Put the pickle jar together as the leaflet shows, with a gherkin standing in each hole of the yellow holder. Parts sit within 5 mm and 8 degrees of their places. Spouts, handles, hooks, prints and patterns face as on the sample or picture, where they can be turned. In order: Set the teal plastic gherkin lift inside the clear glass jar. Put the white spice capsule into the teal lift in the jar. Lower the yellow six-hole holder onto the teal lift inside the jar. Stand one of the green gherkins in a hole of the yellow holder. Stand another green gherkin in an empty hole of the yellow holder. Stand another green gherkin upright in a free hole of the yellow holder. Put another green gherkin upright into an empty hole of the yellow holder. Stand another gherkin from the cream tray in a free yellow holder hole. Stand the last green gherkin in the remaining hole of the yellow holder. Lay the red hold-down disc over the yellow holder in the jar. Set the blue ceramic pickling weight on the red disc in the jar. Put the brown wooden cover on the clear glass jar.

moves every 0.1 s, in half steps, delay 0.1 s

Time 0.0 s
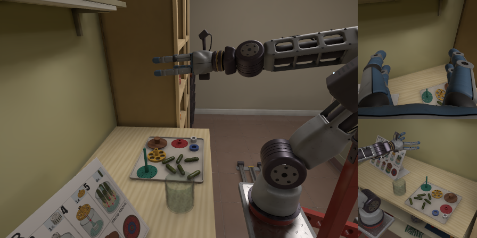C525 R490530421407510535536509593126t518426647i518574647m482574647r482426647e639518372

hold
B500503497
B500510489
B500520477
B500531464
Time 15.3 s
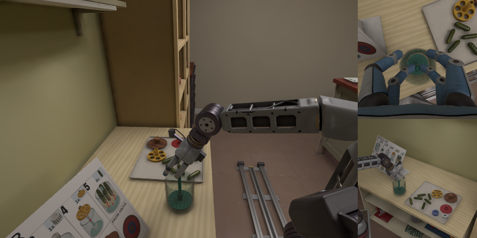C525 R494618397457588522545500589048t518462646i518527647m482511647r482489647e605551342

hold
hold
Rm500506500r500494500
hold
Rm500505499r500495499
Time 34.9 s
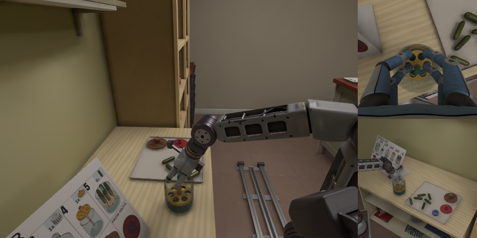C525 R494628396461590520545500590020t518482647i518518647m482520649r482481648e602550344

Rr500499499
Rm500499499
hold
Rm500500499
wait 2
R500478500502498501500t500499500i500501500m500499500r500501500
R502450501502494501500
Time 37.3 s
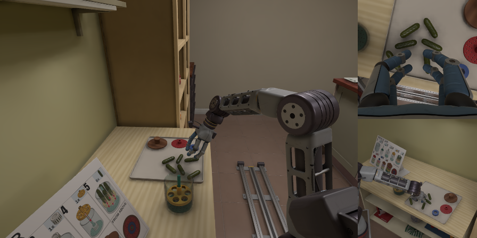C525 R513637453451587493487500599023t518480647i518519647m482520647r482480647e580553374

R508514524
R503506508
hold
hold
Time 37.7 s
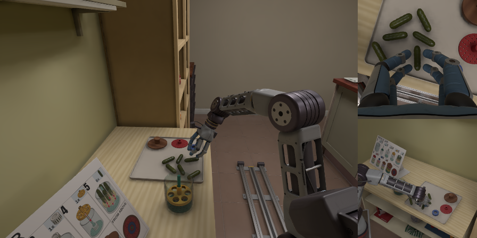C525 R515641459451587491481499598023t518480647i518519647m482520647r482480647e578555381

R502514501
R504530502
R504536502
R502530501
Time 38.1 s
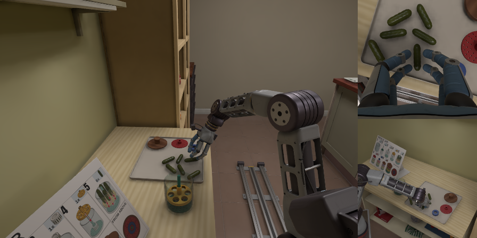C525 R515645459451587491481499598023t518480647i518519647m482520647r482480647e578556382

R500520500
hold
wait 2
Rm500496501r500504501
hold
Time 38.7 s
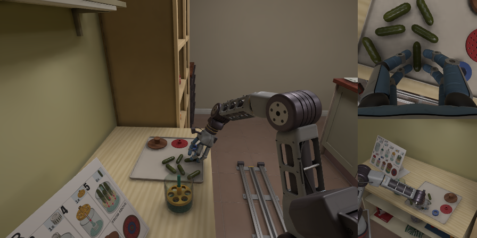C525 R515648459451587491482499598023t518480647i518519647m482520647r482480647e578556384

hold
Rm500496500r500504500
Rm500495500r500505500
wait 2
Rm500494499r500506499
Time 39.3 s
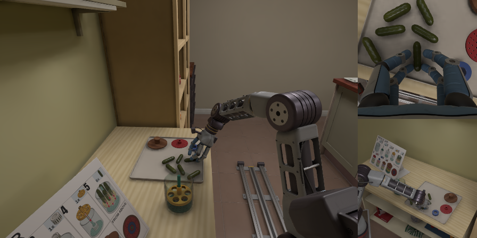C525 R515648459451587492482499598023t518480647i518519647m482516649r482485649e578556384

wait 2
R501484489499500497500
R502468474501504494500
R504462444503510486500
R505470415502516479500
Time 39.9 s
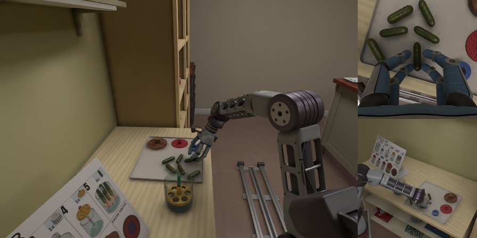C525 R515645457453588492482500598023t518480647i518519647m482515649r482485649e578555380

R507474398502518474500
R507474394502520474500
R508474392500520473500
R510476393498520472500
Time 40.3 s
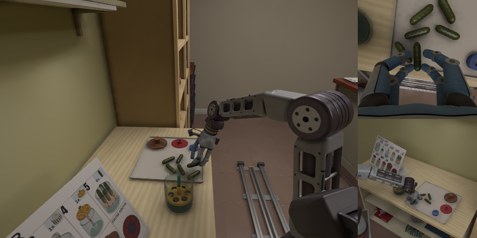C525 R517639438467594499494499600023t518480647i518519647m482515649r482485649e584551362

R510480393498520472500
R510482393498518474500
R510486393498516479500
R510492393496514482500
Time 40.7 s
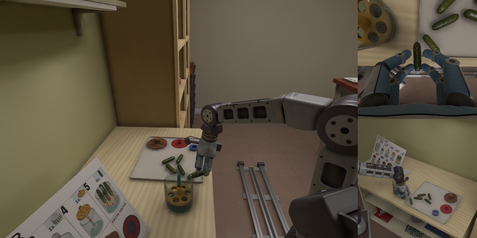C525 R520635416486599502508499600023t518480647i518519647m482515649r482485649e592549348

R511494391495512484500
R507494398496510487500
R489472429496508494500
R471452465498504504500
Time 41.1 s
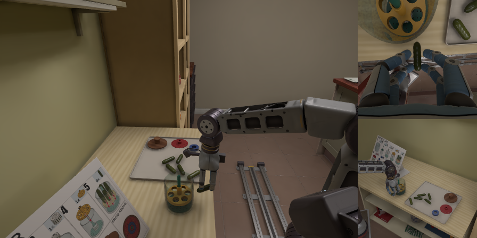C525 R522633395498600502517499599023t518480647i518519647m482515649r482485649e601550342

R466448492502502514500
R475456501503500524500
R480462503505500530500
R484466505504500531500
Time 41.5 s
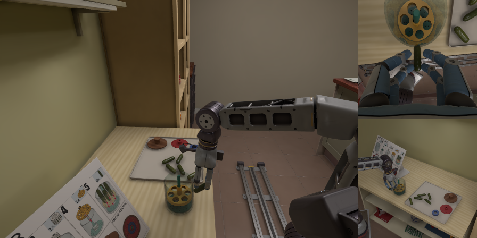C525 R517624391490599503519499598023t518480647i518519647m482515649r482485649e604551341

R484466505505500530500
R482464504505500530500
R473456504505500525500
R466446505504500518500
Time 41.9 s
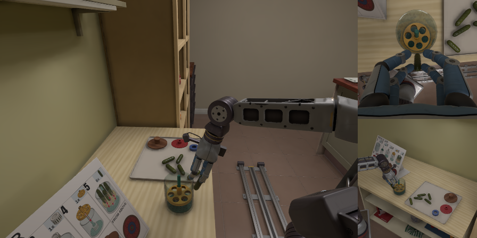C525 R512617392469595506519500598023t518480647i518519647m482515649r482485649e611552336

R461444507502502505500
R461448507498504495500
R469466509497510485500
R481482506495514479500
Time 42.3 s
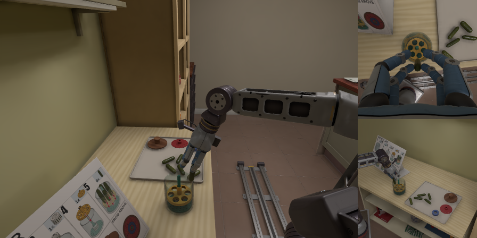C525 R505606393464593508520499598023t518480647i518519647m482515649r482485649e608551338

R489492503494512481500
R492494503496508487500
R497496501497504492500
hold
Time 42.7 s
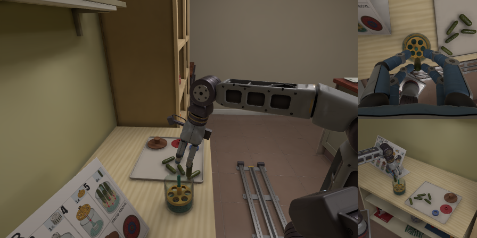C525 R502603394477597507528500596023t518480647i518519647m482515649r482485649e600550344

hold
hold
R495500504500508500500
R489498508500514500500
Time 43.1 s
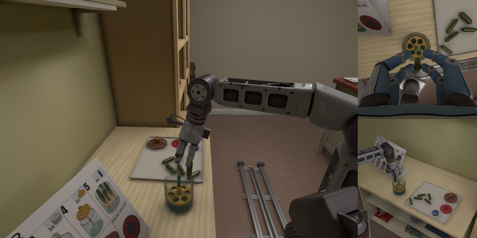C525 R502603394478597507528500596023t518480647i518519647m482515649r482485649e599550345

R486498511499520497500
R483496511499522497500
R483496511500524500500
R483496511500524500500
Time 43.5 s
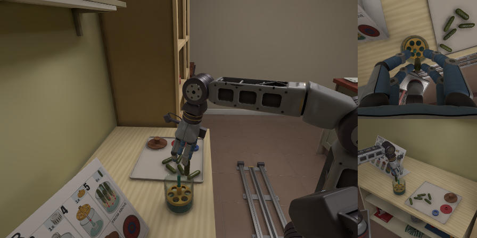C525 R500602396480598509540500592023t518480647i518519647m482515649r482485649e596550346

R485498512500522500500
R485498512500522500500
R486498511500522500500
R484500510498522499500
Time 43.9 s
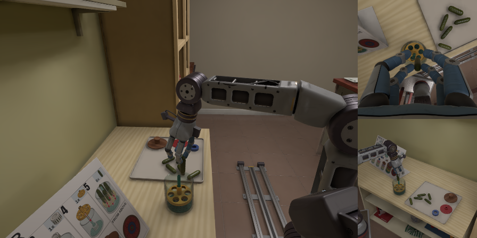C525 R497602398482598512555499584023t518480647i518519647m482515649r482485649e592549348

R486502511498522499500
R486502511500520500500
R486504511500520500500
R486504511500520500500
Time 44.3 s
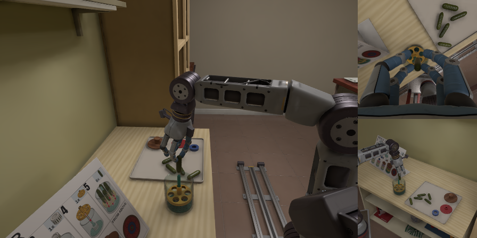C525 R494602401485598514567500574023t518480647i518519647m482515649r482485649e588550350

R487506511498520499500
R488510510498520499500
R489528508500516500500
R490548506500512500500
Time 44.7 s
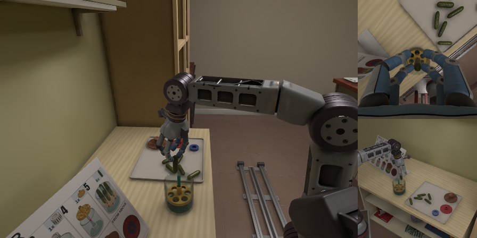C525 R491603403487598515577500564023t518480647i518519647m482515649r482485649e584550352

R494566504500508500500
R499574502
R500572500
R500566500
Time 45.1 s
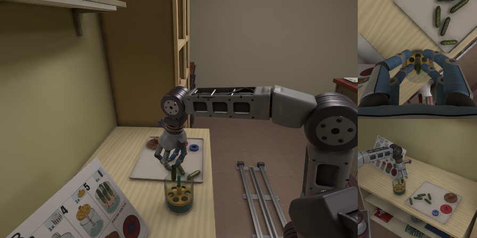C525 R490615404489598516581500559023t518480647i518519647m482515649r482485649e582550353

R500552500
R500536500
R500518500
hold
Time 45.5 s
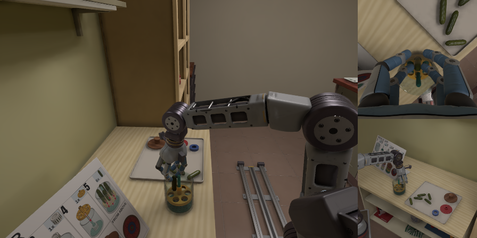C525 R490627404488598516581500559023t518480647i518519647m482515649r482485649e582550353

hold
R500500500
Rm500502500r500498500
Rm500504500r500496500
Rm500505500r500495500
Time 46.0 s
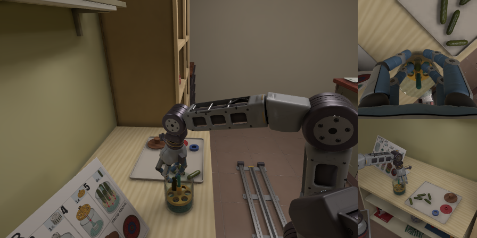C525 R490627404488598516581500559023t518480647i518519647m482515649r482485649e581550353

Rm500503500r500497500
Rm500501499r500499499
Rm500499499r500499499
Rr500498499
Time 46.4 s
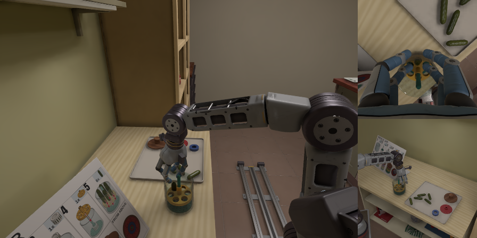C525 R490627404488598516581500559023t518480647i518519647m482519648r482482648e581550353

Rm500499500r500499499
Rr500499500
hold
Rr500500501
Rr500502501
Rr500504501
R500498500r500503501
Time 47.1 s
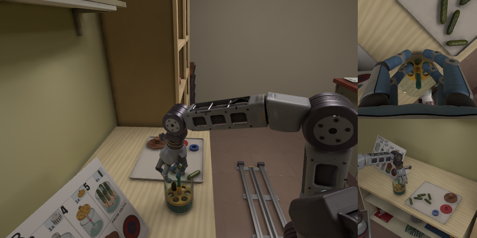C525 R490627404488598516581500559023t518480647i518519647m482518648r482483648e581550353

R500480500m500501499r500499499
R503462504r500496499
R510458525505506503500
R516470551512514508500r500498499
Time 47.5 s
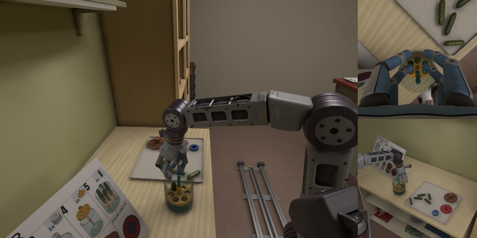C525 R490622404488598517581500559023t518480647i518519647m482518647r482482648e582550353

R522498572519520512500r500499499
R525528583520522513500
R525550587521524511500
R524558584521522511500m500501499
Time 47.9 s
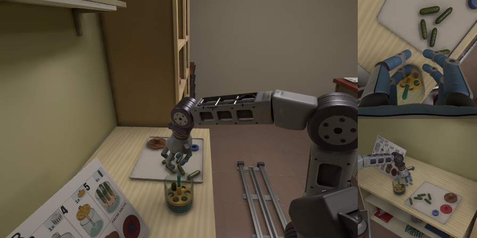C525 R494624420484594530588500547023t518480647i518519647m482519647r482481647e585550352

R521566574520520508500
R520568562517516506500
R513558545512512504500
R508542529508508502500
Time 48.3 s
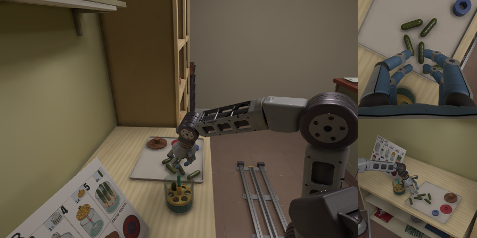C525 R499636434484588544594500535023t518480647i518519647m482520646r482481647e582550355

R503524513
hold
R500500500502500501500
hold
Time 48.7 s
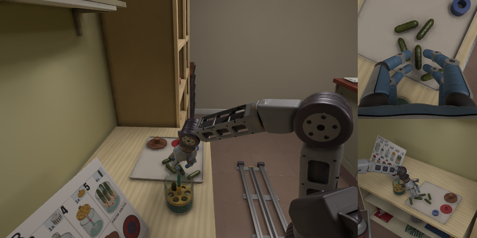C525 R499641437485587546595499533023t518480647i518519647m482520646r482481647e580550357

hold
R503514499
R504530500
R502538501
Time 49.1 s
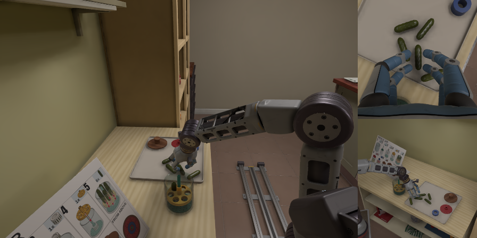C525 R500642437484587547594499533023t518480647i518519647m482520646r482481647e580550357

R500534500
R500520500
hold
hold
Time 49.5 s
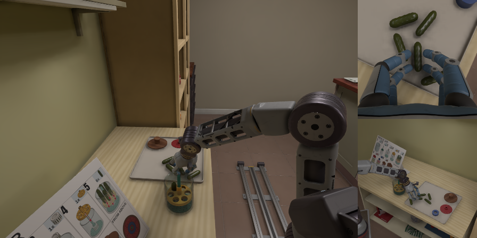C525 R500648437484587547595499533023t518480647i518519647m482520646r482481647e578551358

Rm500496501r500504501
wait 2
Rm500496501r500505500
hold
Rm500496501
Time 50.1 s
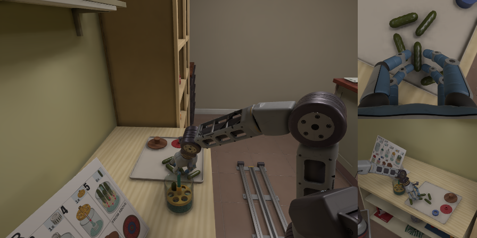C525 R500648437484587547595499533023t518480647i518519647m482517648r482484648e578551358

Rm500495500r500505500
R500502500
Rr500506499
hold
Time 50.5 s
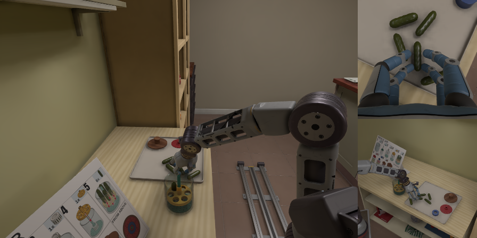C525 R500648437484587547595499533023t518480647i518519647m482516649r482485649e578551358

Rm500495499
hold
R500500500
R502484496498496499500
R506466492496490498500
R513456484493480496500
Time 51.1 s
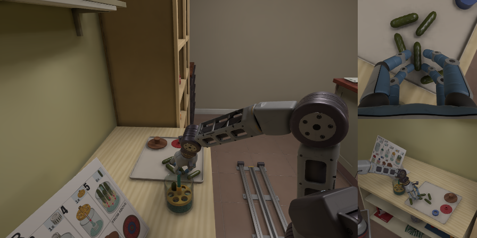C525 R500646436484587546594499534023t518480647i518519647m482516650r482485649e579551358

R516458477489470495500
R518460473488466494500
R519462472488464494500
R519462472488464492500
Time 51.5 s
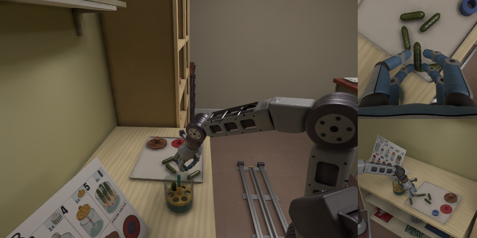C525 R503637431479591535585499553023t518480647i518519647m482516650r482485649e586550353

R518462469489462490500
R516462468488462489500
R516462468489464490500
R518462469490464488500
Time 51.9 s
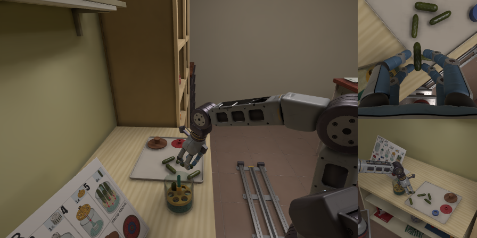C525 R507629425477595522568500573023t518480647i518519647m482516650r482485649e590549350

R519462467491464486500
R519466467491464486500
R520470465493464487500
R520476465493464487500
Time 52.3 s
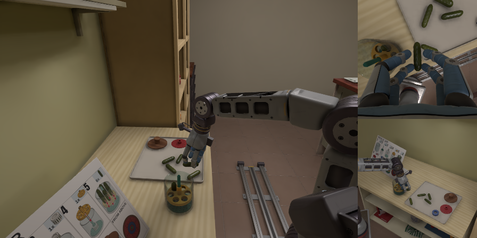C525 R511622417481598511547499588023t518480647i518519647m482516650r482485649e592549348

R521482464494464486500
R522492462495464484500
R525504456497464485500
R526528453497464485500
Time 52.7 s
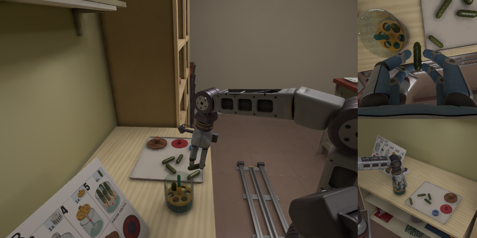C525 R515619409489599503523499597023t518480647i518519647m482516650r482485649e594550346

R530548450498464486500
R524556449498466486500
R514546451499470488500
R489506465498480499500
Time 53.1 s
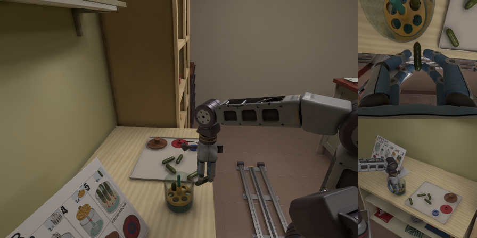C525 R521628399499600501498499600023t518480647i518519647m482516650r482485649e597550344

R468460484498492513500
R460436495498500521500
R461436498498500526500
R459436497498500526500
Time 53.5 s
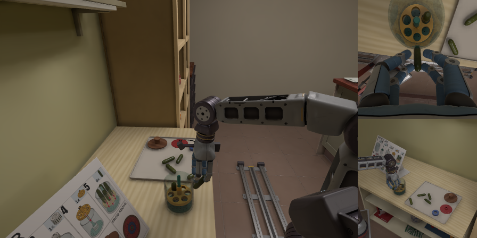C525 R515621396490599500492500600023t518480647i518519647m482516650r482485649e599550343

R456434498499502520500
R458442499499510511500
R464454500498520504500
R476472499500526500500
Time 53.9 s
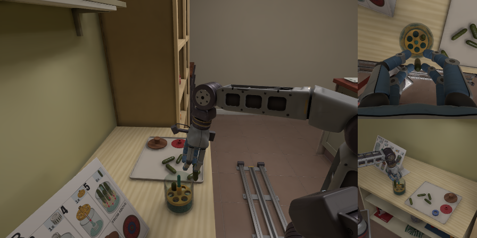C525 R506609395478598500497500600023t518480647i518519647m482516650r482485649e599550343

R485486499499530497500
R490496497500530496500
R490500497498530495500
R493502496498530495500
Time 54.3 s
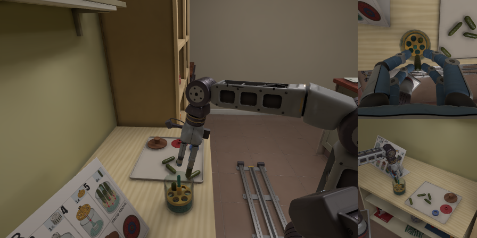C525 R503606395482598504520500598023t518480647i518519647m482516650r482485649e596550346

R493504496498530495500
R494502495498530495500
R492502494498530495500
R491502495496530494500
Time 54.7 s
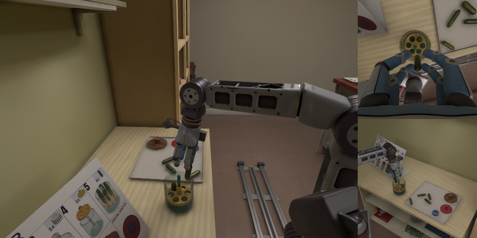C525 R502606394486599506538500592023t518480647i518519647m482516650r482485649e595550347

R493502496496530494500
R493502496496530495500
R494500495496530495500
R494502495496530495500
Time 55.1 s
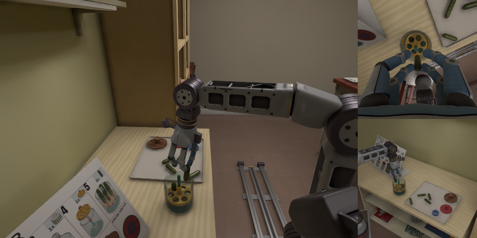C525 R500607393491599506557500582023t518480647i518519647m482516650r482485649e591549349

R494502495496530495500
R494502495496530495500
R494502495496530495500
R496502495497524496500
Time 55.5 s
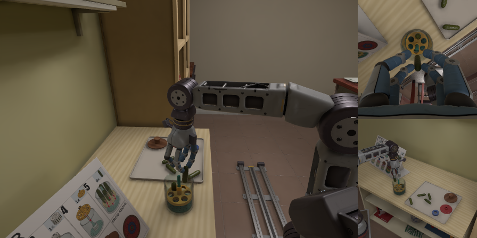C525 R499607392496600504573500568023t518480647i518519647m482516650r482485649e588550350

R497502496497518496500
R498500499498510499500
hold
hold
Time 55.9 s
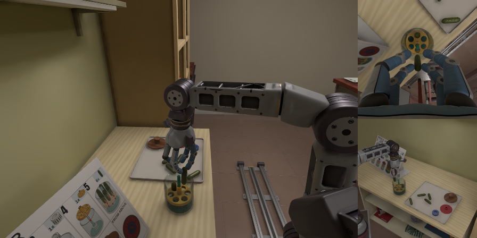C525 R499607392498600503580500559023t518480647i518519647m482516650r482485649e586550351

hold
R499518502496500498500
R498536504494500495500
R498556504
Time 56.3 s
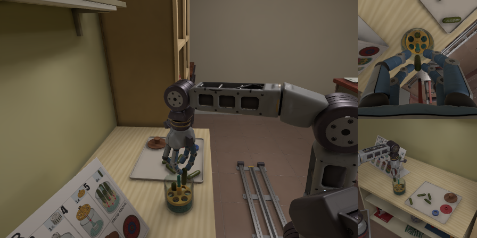C525 R498609392499600502581500559023t518480647i518519647m482516650r482485649e586550351

R500562500
R500562500
R500554500
R500542500
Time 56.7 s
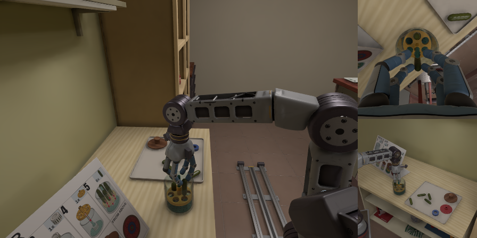C525 R498622392500600501580499559023t518480647i518519647m482516650r482485649e584550352

R500530500
R500516500
R500506500
hold
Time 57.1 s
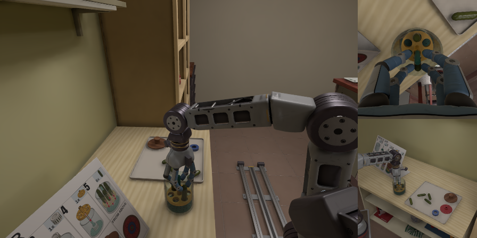C525 R499627392500600501580499559023t518480647i518519647m482516650r482485649e583550352

hold
Rm500503500r500495500
Rm500505500r500496500
Rr500496499
Rm500502499r500497499
